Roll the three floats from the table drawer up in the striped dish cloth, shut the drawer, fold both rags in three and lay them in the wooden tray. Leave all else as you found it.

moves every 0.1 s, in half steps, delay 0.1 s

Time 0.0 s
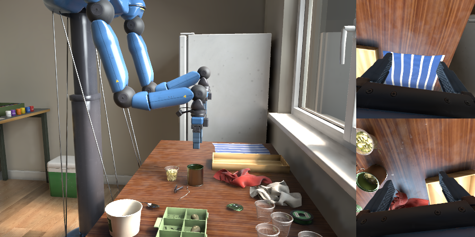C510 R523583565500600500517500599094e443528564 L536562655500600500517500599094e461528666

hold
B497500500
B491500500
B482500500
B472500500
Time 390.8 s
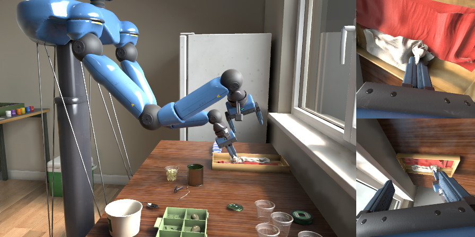C510 R568552523537577552407534515094e478541514 L572607596545589497411546508005e470560625

L496498502500498520500
L494492501500498524500
L492486501503498527500
L488484503503500527500
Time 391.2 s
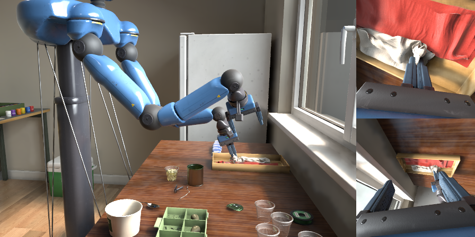C510 R568552523537577552407534515094e478542514 L571606596531595498405531506005e479555623

L484482503502500525500
L479482503502500523500
L479484503501500522500
L480486504500498520500
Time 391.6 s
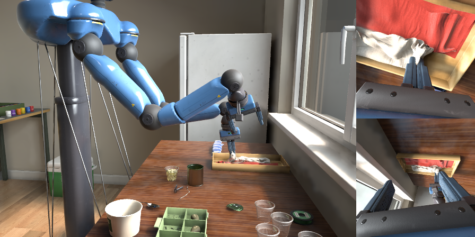C510 R568552523537577552407534515094e478541514 L567602597513599500401513507005e485551622

L482488504500498515500
L482490504501498513500
L484490503502498510500
L490494502501498506500
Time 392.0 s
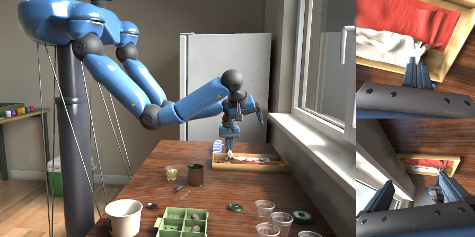C510 R568552523537577552407534515094e478541514 L564600598503600500400503506005e486550622

L496500500
L498504501
L500506500
L500508500
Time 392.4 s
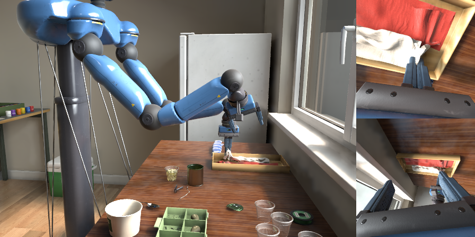C510 R568552523537577552407534515094e478541514 L562600598500600500400500505005e487550622

L504508498
L506510499
L508510499
L510510498
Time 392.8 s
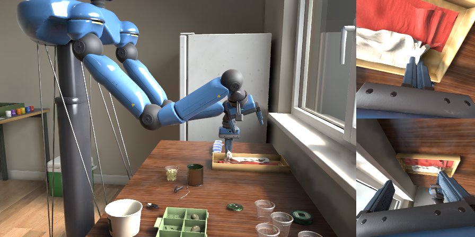C510 R568552523537577552407534515094e478541514 L563602598500600500400500505005e487549622

L510510498500502500500
L511508500
L511508500500502500500
L506510499499502498500
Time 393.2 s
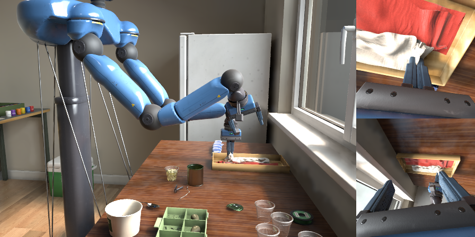C510 R568552523537577552407534515094e478541514 L566604597500600500400500506005e489547621

L504512498499502487500
L504514500499500478500
L504512500498500477500
L504510498498500477500
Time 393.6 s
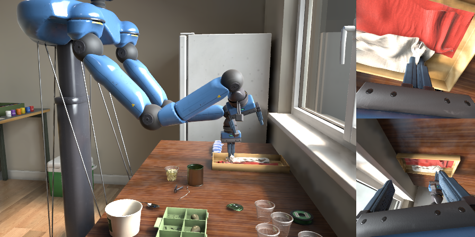C510 R568552523537577552407534515094e478541514 L567607597508600500401508507005e486550622

L502512499498502477500
L500514500498502477500
L500514500499500478500
L498514501499500483500
